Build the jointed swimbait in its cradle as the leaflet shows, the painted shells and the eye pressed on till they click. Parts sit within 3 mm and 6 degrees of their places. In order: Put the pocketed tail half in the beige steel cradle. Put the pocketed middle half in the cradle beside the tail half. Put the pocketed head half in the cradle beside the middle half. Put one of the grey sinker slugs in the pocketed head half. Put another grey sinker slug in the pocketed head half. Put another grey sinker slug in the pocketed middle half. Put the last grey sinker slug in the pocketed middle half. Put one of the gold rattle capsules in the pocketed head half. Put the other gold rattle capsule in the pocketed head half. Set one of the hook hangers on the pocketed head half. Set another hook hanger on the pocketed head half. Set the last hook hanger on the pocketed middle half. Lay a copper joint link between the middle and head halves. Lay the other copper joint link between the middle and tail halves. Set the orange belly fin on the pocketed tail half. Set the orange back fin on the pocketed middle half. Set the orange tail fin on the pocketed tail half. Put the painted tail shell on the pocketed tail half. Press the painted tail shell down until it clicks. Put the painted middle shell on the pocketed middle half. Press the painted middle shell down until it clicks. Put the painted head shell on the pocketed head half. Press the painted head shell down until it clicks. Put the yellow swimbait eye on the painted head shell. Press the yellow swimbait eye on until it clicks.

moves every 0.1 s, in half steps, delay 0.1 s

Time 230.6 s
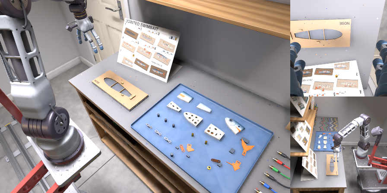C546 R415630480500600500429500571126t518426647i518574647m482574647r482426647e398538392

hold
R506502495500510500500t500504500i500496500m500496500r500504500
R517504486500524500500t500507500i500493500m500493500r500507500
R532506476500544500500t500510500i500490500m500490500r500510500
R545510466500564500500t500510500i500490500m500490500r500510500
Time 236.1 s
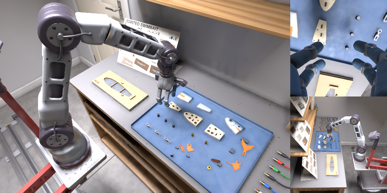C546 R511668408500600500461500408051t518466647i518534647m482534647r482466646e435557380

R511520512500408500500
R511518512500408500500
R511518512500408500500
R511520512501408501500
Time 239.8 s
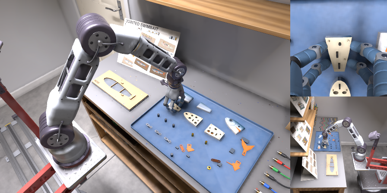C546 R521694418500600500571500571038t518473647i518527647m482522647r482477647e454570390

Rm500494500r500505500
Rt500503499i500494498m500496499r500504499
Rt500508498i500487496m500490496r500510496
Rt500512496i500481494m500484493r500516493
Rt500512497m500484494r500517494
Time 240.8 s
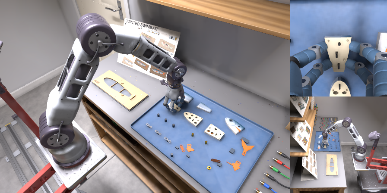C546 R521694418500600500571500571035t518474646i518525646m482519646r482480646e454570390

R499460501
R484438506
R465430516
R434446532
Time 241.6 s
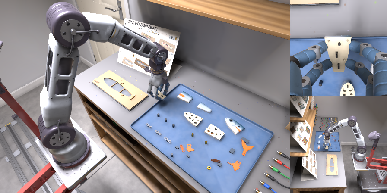C546 R499679429500600500571500571035t518474646i518525646m482519646r482480646e437560389

R395500551
R395500551
R393498553
R398500551
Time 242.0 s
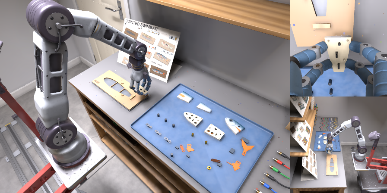C546 R476679440500600500571500571035t518474646i518525646m482519646r482480646e424556391

R403502549
R419514539
R438526530
R465534519
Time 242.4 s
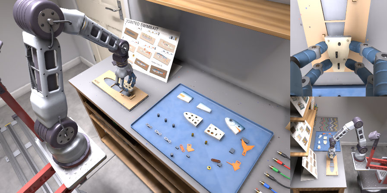C546 R457681450500600500571500571035t518474646i518525646m482519646r482480646e416554393

R486532508
R497520503
R500506500
hold
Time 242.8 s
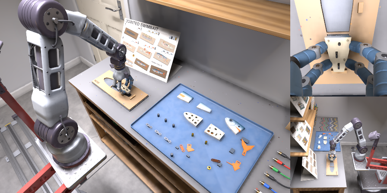C546 R453687451500600500571500571035t518474646i518525646m482519646r482480646e417556397

hold
R503504497501498499500
R504506496
R503510497t500512496i500484496
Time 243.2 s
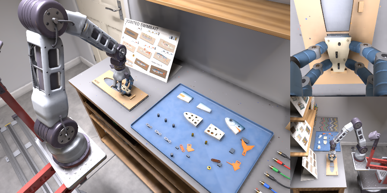C546 R454687451500600501570499571035t518474646i518525646m482519646r482480646e417556397

R501512499
R500516500
R500516500
R500512500
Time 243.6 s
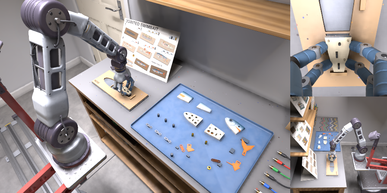C546 R454689451500600501570499571035t518475646i518525647m482519646r482480646e418556398

R500508500
R500506500
R500506500
R500504500
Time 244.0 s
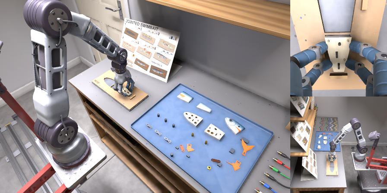C546 R454692451500600501570499571035t518475646i518525647m482519646r482480646e419557400

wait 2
R500502500t500506498i500491498m500492497r500508497
Rt500499500i500499500m500499500r500501500
R500502500i500501500m500501500r500499500
R500504500
R500502500t500500499i500501500m500501500r500499500
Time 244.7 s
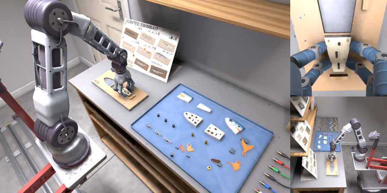C546 R454692451500600501570499571037t518473646i518526647m482520647r482479646e419557400

R500500500t500499500i500502500m500501500r500499500
R500494500t500495500i500506500m500505500r500495500
R500486500t500491501i500510500m500514500r500486500
R500470500t500489500i500511500m500516500r500485500
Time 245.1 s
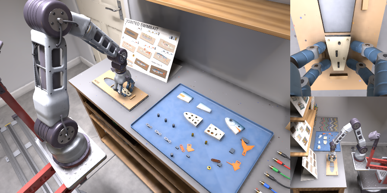C546 R454692451500600501570499571044t518470646i518530647m482523647r482476646e419557400

R504456499t500489500i500510500m500515500r500485500
R519438488t500492500i500507500m500510500r500490500
R538432473t500496500m500506500
R567452454t500499500
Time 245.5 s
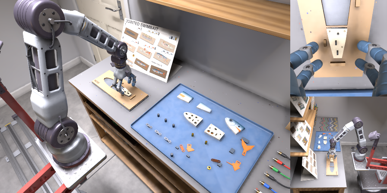C546 R457681449500600501570499571067t518457646i518541647m482540647r482460646e416554394

R589482440t500501500
R600498432
R602502430
R602506430
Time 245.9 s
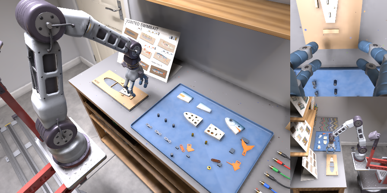C546 R473676438500600501570499571068t518458646i518542647m482542647r482458646e420554388

R602504430
R602504430
R602504430
R602504430497500500500
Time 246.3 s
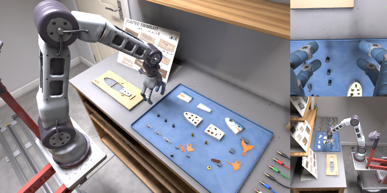C546 R495677423500600501570499571068t518458646i518542647m482542647r482458646e430556385

R602504430
R602504430
R602502430
R600504432
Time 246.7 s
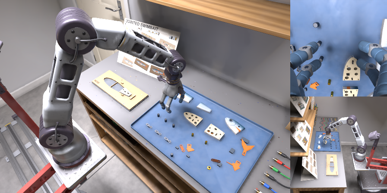C546 R517678408499600501570500571068t518458646i518542647m482542647r482458646e444562382

R600504432
R602504430
R602502430
R599504433
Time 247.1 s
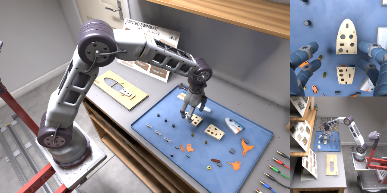C546 R541679391499600500570500571068t518458646i518542647m482542647r482458646e458570377

R591508437
R574524448
R555536462499502499500
R530542480
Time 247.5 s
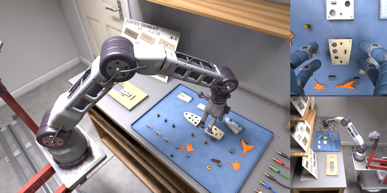C546 R559682378499600500570500571068t518458646i518542647m482542647r482458646e472581371

R512536492
R503522497
hold
hold
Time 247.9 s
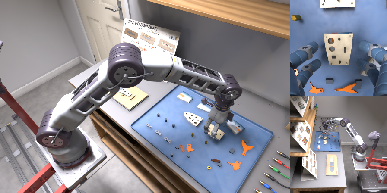C546 R562688376499600500571501571068t518458646i518542647m482542647r482458646e477587371

hold
R499514501
R499528501
R500530503
R500524500500500497500
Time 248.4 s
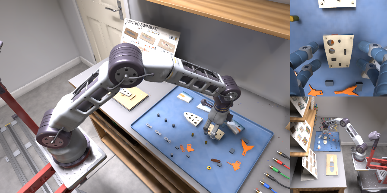C546 R562691377500600500571500571068t518458646i518542647m482542647r482458646e477588371

R500514500
R500504500500500500500
hold
R500500500
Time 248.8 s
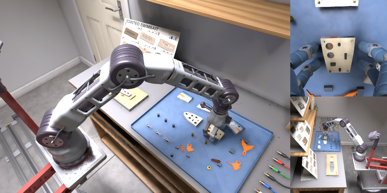C546 R562694377501600500571500571068t518458646i518542647m482542647r482458646e478588371

Rt500502500i500498500m500498500r500502500
Rt500505500i500495500m500495500r500505500
Rt500505500
Rt500505500i500495500m500495500r500505500
Rt500505500i500495500m500495500r500505500
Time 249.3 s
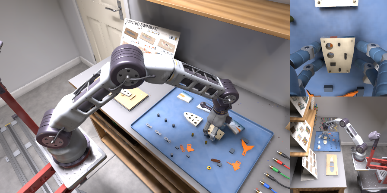C546 R562694377500600500571500571059t518462647i518538647m482538647r482462646e478589371

Rt500505500i500495500m500495500r500505500
Rt500505500i500495500m500495500r500505500
Rt500499500i500499500m500495500r500505500
Rt500499500m500495500r500505500
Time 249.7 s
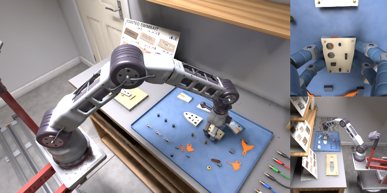C546 R562694377500600500571500571053t518466647i518535647m482533647r482467647e478589371

Rt500502500i500498500m500498500r500501500
Rt500507499i500491498m500492498r500508498
Rt500512498i500484497m500486497r500514497
Rt500513497i500481495m500482495r500518495
Rt500513497i500482496
Rr500517496
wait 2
R500480500
R497456503
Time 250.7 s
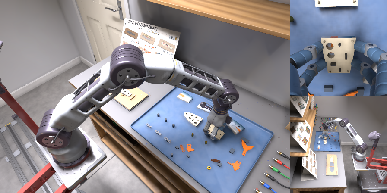C546 R562694377500600500571500571051t518467647i518534646m482530646r482469646e478589371

R480434513
R461428528
R432448550
R408480566
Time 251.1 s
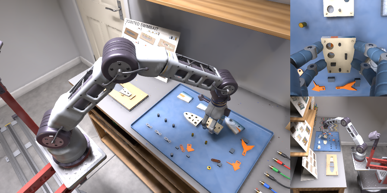C546 R558682380501600500571500571051t518467647i518534646m482530646r482469646e471581372

R398496573
R398498573
R397500574
R397500574501498501500
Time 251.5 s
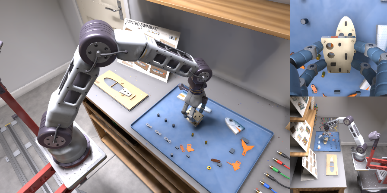C546 R537679395501600500571500571051t518467647i518534646m482530646r482469646e457569378

R397500574
R397500574
R398500573
R398500573
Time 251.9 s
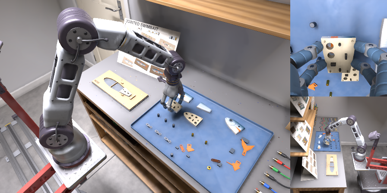C546 R518679409501600500570499571051t518467647i518534646m482530646r482469646e443561383

R397498574
R397498574
R398500573
R398500573
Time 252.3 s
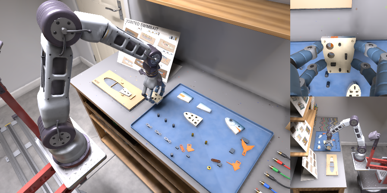C546 R492679426501600500570499571051t518467647i518534646m482530646r482469646e430557387

R397500574
R397500574
R398500573
R400500574
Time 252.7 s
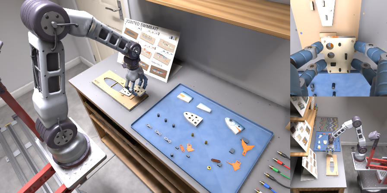C546 R470679442501600500570499571051t518467647i518534646m482530646r482469646e420555391

R400500574500498503500
R404502570
R419512559
R437524547
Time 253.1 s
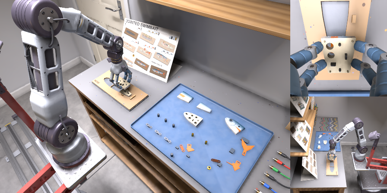C546 R451680456500600499570500572051t518467647i518534646m482530646r482469646e413555396

R462534530
R483534514
R496522504
hold
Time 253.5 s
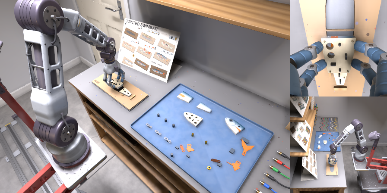C546 R439685464500600499569500572051t518467647i518534646m482530646r482469646e412557403

hold
R503502500
R506506503501500499500
R504510504
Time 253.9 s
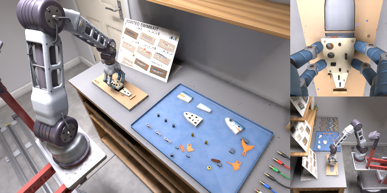C546 R439687465500600500569500572051t518467647i518534646m482530646r482469646e412557404

R501512501
R500514500
R500514500
R500512500
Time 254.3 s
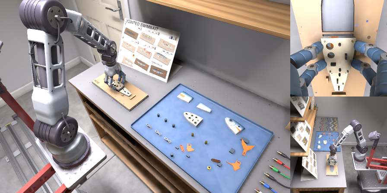C546 R440690465500600500569499572051t518467647i518534646m482530646r482469646e413558406

R500508500
R500506500
R500506500
hold
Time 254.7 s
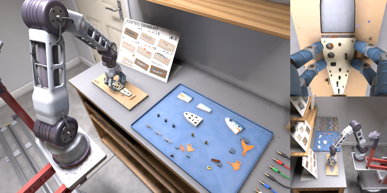C546 R440692465500600500569499572051t518467647i518534646m482530646r482469646e414559407

R500502500
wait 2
R500502500t500510498i500487497m500488497r500513497
Rt500503499i500495499m500496499r500504499
R500504500t500499500i500501500m500501500r500499500
hold
Rt500499500i500501500m500501500r500499500
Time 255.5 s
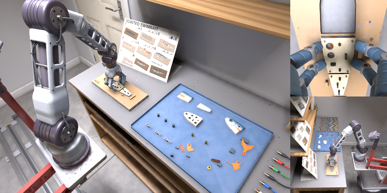C546 R440692465500600500570499572053t518465647i518535646m482532646r482468646e414559408

R500500500i500501500
R500494500t500497500i500503500m500503500r500497500
R500484500t500494500i500507500m500509500r500491500
R500468500t500493500i500508500m500510500r500490500
R503454497i500505500
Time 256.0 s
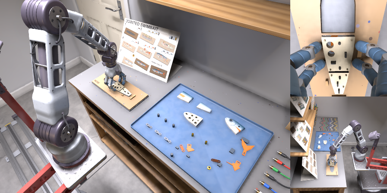C546 R440691465500600500569499572060t518462647i518538646m482535646r482465646e413558406

R522438485t500498500r500497500
R545432469
R574454450500502500500
R594484437
